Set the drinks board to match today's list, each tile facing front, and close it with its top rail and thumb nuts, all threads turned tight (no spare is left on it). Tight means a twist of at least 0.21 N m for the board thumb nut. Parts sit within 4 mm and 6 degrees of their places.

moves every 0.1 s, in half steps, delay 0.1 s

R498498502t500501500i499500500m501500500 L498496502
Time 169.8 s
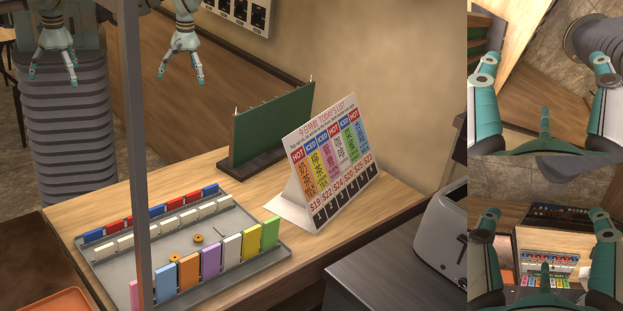C532 R372649608500600500597500523142t500418647i571541647m429541647e305602589 L463660644500600500403500477142t500582647i571459647m429459647e483588711

R498496502t500509500i492496500m508496500
R498494502t500512500i490494500m510494500
R495492503t500511500i491494500m509494500
Rt500508499i491495499m509495499
Rt500506500i491495500m509495500 L497498504
Rt500505500i491495500m509495500
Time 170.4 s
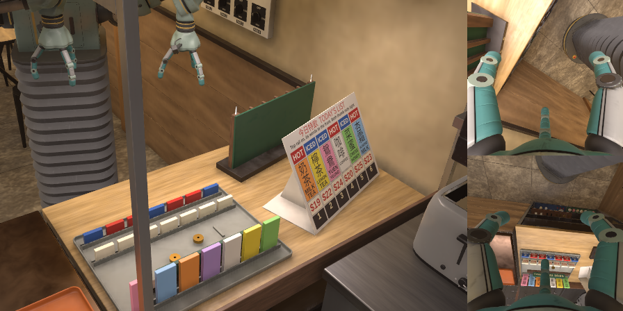C532 R372649608500600500597500523120t500432647i559534647m441534647e305602590 L463660644500600500403500477142t500582647i571459647m429459647e483588711

R498498502t500506500i490494500m510494500
Rt500507500i490494500m510494500
Rt500508500i490494500m510494500
Rt500508500i490494500m510494500
Rt500508500i490494500m510494500
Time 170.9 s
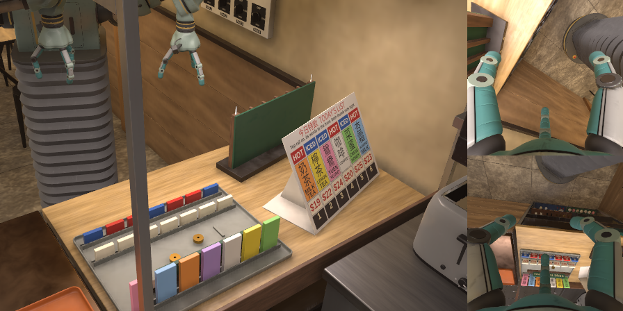C532 R372649608500600500597500523091t500442647i545526647m455526647e305602590 L463660644500600500403500477142t500582647i571459647m429459647e483588711

R495496503t500508500i490494500m510494500
Rt500508500i489494500m511494500
Rt500511500i489494500m511494500
R495496503t500512500i490494500m510494500
Rt500512500i495497500m505497500
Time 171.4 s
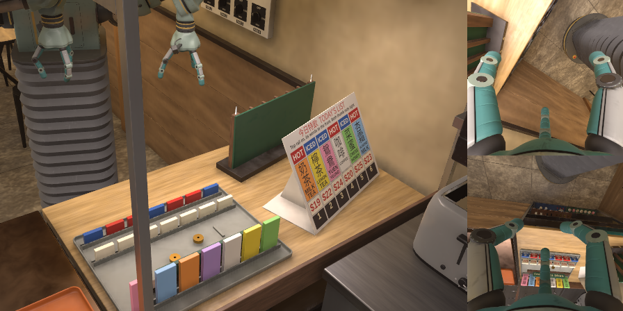C532 R372649608500600500597500523060t500454647i530517647m470517647e305602590 L463660644500600500403500477142t500582647i571459647m429459647e483588711

Rt500512500i496498500m504498500
Rt500503499i498499499m502499499
Rt500508497i488493495m512493495
Rt500505500i499499500m501499500 B501500501
Rt500509498i491495496m509495496 B502501507
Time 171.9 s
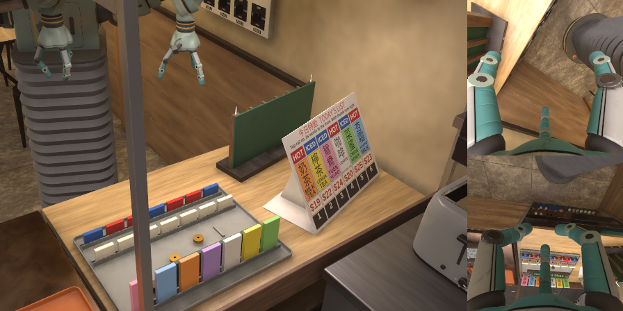C532 R372648608500600500597500523038t500468646i521513646m479513646e305601590 L463660644500600500403500477142t500582647i571459647m429459647e483588711

Rt500498501i505503502m495503502 B505501515
Rt500500501 B508502524
B512503532
B515504540
B517504548
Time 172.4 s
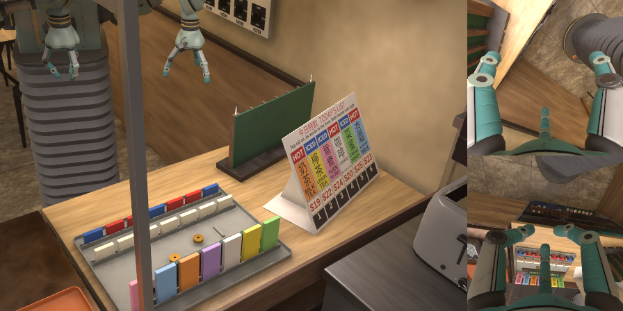C532 R379648607500600500596500529035t500473646i522513646m478513646e314601584 L468660649500600500404500471142t500582647i571459647m429459647e483588716

B519505555
B522506562
B524507567
B526507573
B527508577
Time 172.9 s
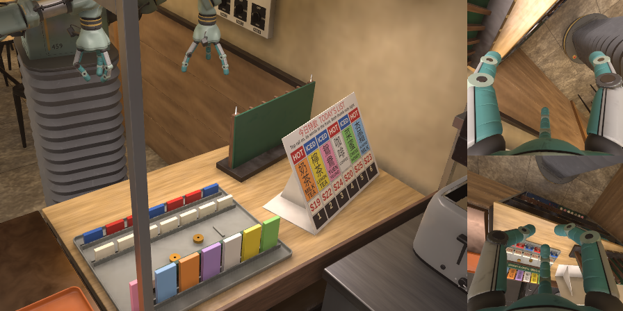C532 R403648606500600500588500548036t500473647i522513646m478513646e343601571 L481660665500600500412500452142t500582647i571459647m429459647e483588735

B529508581
B530509584
B530509586
B530509587
B531509587
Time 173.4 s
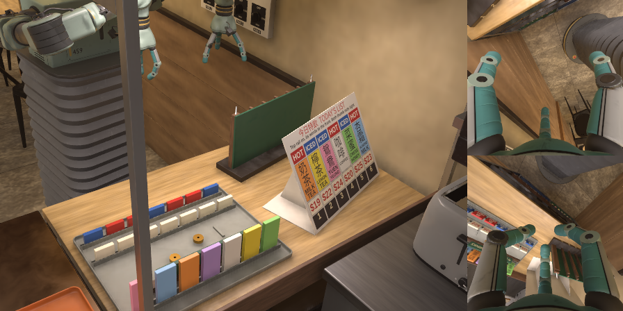C532 R436648614500600500570500571036t500473647i522513646m478513646e389601564 L494660693500600500430500429142t500582647i571459647m429459647e475588761

B531509587
L496496499 B530509585
B529509583
B528508580
B527508576
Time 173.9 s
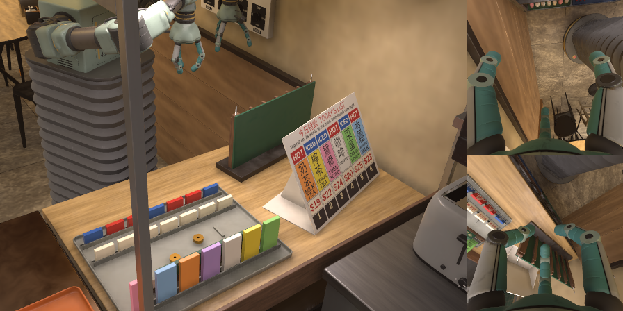C532 R467648632500600500545500589036t500473647i522513646m478513646e438601570 L498660726500600500455500411142t500582647i571459647m429459647e459588784

B525507570
B523507565
B520506559
B518505552
B516504544
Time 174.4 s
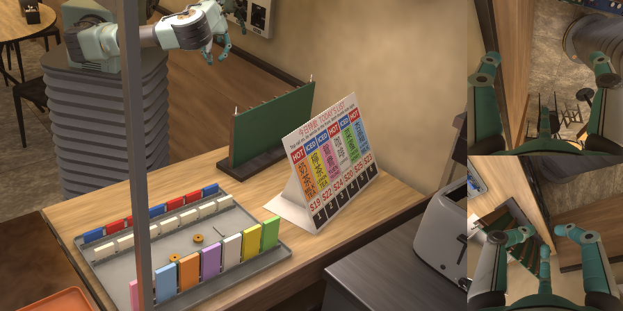C532 R487648654500600500522500598036t500473647i522513646m478513646e474601586 L494660752500600500478500402142t500582647i571459647m429459647e442588799

B513503536
B510502528
B507501520
B504501512
hold
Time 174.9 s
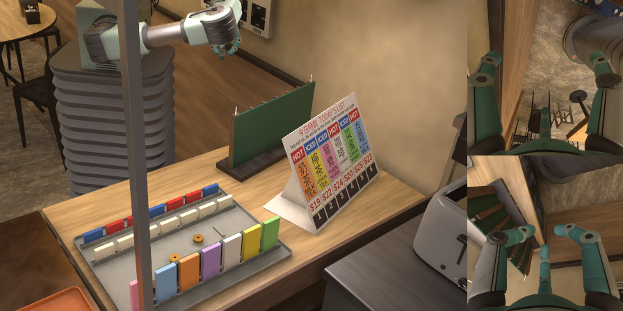C532 R494648666500600500510500600036t500473647i522513646m478513646e490601596 L490660764500600500491500400142t500582647i571459647m429459647e432588804

hold
hold
hold
hold
R506498469
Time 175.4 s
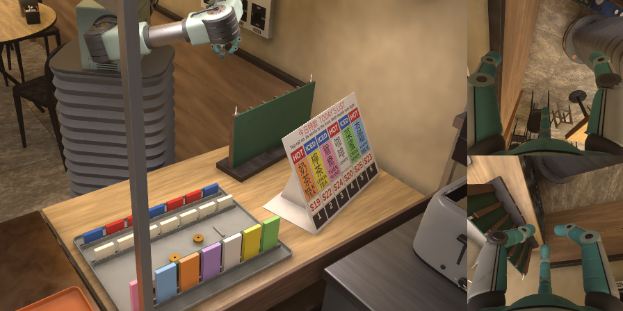C532 R494648666500600500509500600036t500473647i522513646m478513646e491601597 L489660765500600500491500400142t500582647i571459647m429459647e432588804

R512500435
R519500396
R524502368500498500500
R527504350498492498500
R528504345495486495500
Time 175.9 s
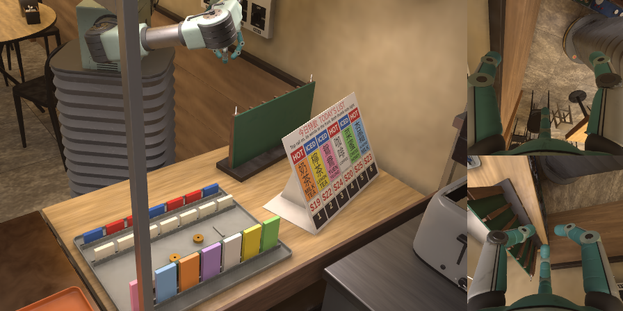C532 R497649657500600500509500600036t500473647i522513646m478513646e487602586 L489660765500600500491500400142t500582647i571459647m429459647e432588804

R531504343493478493500
R530506345492472490500
R530506345490466490500
R529506343488462488500
R529506343486458485500
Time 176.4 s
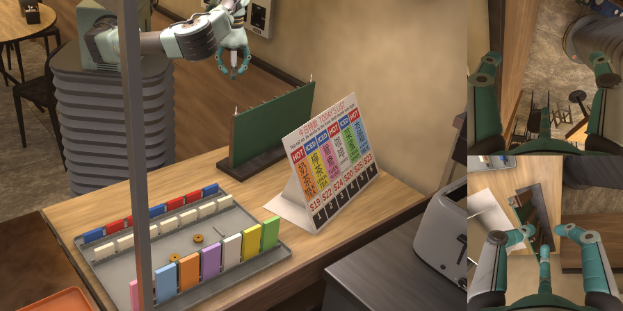C532 R503650625504600497495503600036t500473647i522513646m478513646e475601562 L489660765500600500491500400142t500582647i571459647m429459647e432588804

R529506341486456485500
R529506343486454485500
R529504343484454485500
R529506343485452483500
R529506343485452483500
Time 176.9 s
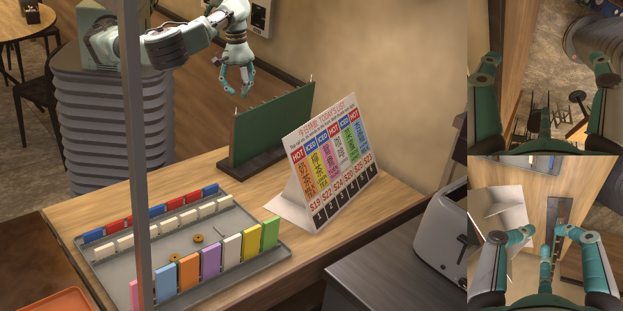C532 R509652598514599492470512595036t500473647i522513646m478513646e457602545 L489660764500600500491500400142t500582647i571459647m429459647e432588804

R529506343485450483500
R529506343485450483500
R529506341484452485500
R531506341484454485500
R531506341486456485500
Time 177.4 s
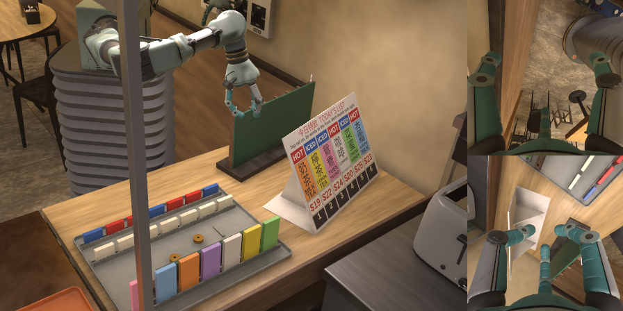C532 R515653565529595490442526577036t500473647i522513646m478513646e440607533 L489660764500600500491500400142t500582647i571459647m429459647e432588804

R531506343486458485500
R529506343486460485500
R529506343488464488500
R529504343490468488500e491512494
R530506345492474490500e510506502
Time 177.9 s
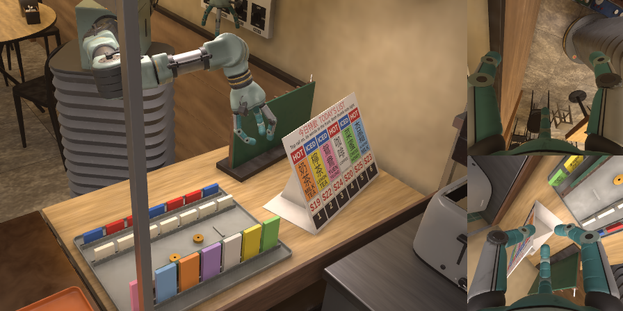C532 R522655535539592491426537556036t500473647i522513646m478513646e430614528 L489660764500600500491500400142t500582647i571459647m429459647e432588804

R529504351493482493500e527498509
R527504361
R523502384
R516502409
R510500445
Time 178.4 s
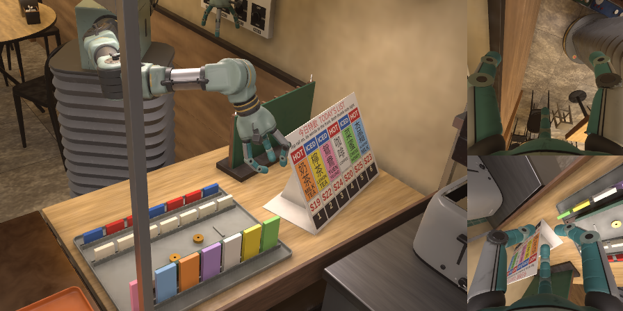C532 R527656509544590494421541545036t500473647i522513646m478513646e434614529 L489660764500600500491500400142t500582647i571459647m429459647e432588804

hold
hold
hold
hold
hold
hold
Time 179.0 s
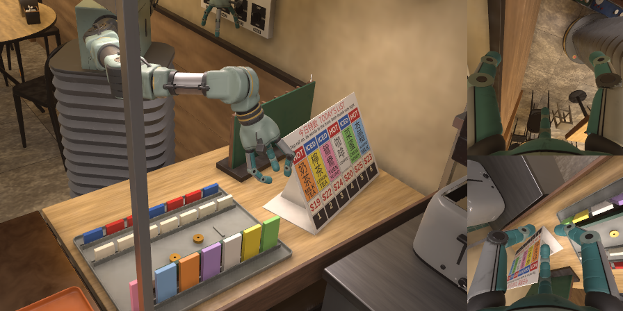C532 R529657499544589493421542545036t500473647i522513646m478513646e438614531 L489660764500600500491500400142t500582647i571459647m429459647e432588804

hold
hold
R499496504
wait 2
R475508506 L490498476
R448524507 L483498446
R413542507500502500500 L476498418
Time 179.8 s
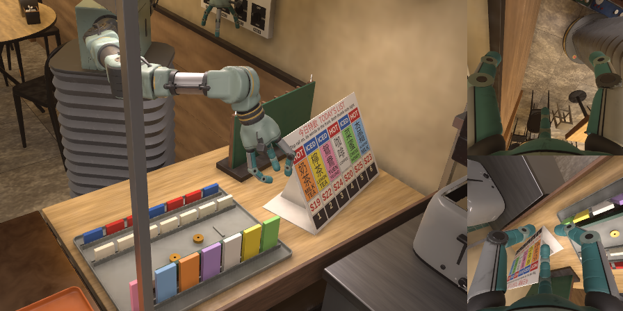C532 R529656500544589493421542545036t500473647i522513646m478513646e438614531 L489660764500600500491500400142t500582647i571459647m429459647e432588804

R391556505502504502500 L471498401
R379564506505508507500 L468498395
R375568508506512513500 L469498393
R374570510507518518500 L471498393
R374570512508520522500 L474500398
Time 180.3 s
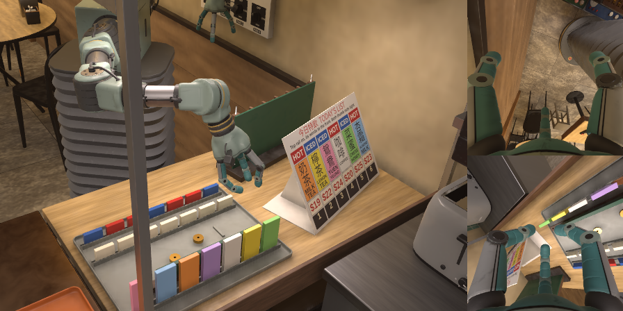C532 R510667501542591492422540548036t500473647i522513646m478513646e418621525 L484660746500600501491501400142t500582647i571459647m429459647e440581798

R374570512510524524500 L476500410
R372570511510524524500 L479500425
R372570511511526526500 L483498450
R372570511511526526500
R372568511511528526500e436524507
